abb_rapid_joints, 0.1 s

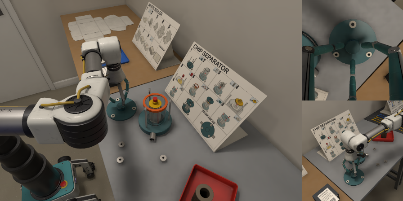R joints 89 29 -95 110 86 -85 -10, 536 -26 57, 0 0 -100, -2 100 0, 50, tips 0 -31 199, 27 16 200, -27 16 200. Torso joints 372. Base. Camera 421 -658 705, 28 64 -72, 91 -41 -1
MoveAbsJ [89.2,28.7,-94.9,109.6,85.9,-85.0,-10.0], vmax, fine, tool0;
g_MoveTo 49.7;
Set_thumb [0.0,-31.3,199.4];
Set_index [26.7,15.7,199.6];
Set_middle [-27.2,15.9,199.5];
Set_torso [371.7];
Set_base [0.0,0.0,0.0];

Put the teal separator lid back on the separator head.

MoveAbsJ [88.3,28.6,-95.5,109.5,84.7,-84.3,-9.9], vmax, fine, tool0;
g_MoveTo 50.1;
Set_thumb [0.0,-31.2,199.6];
Set_index [27.3,15.3,199.7];
Set_middle [-27.6,16.0,199.6];
Set_base [-0.1,0.1,0.0];
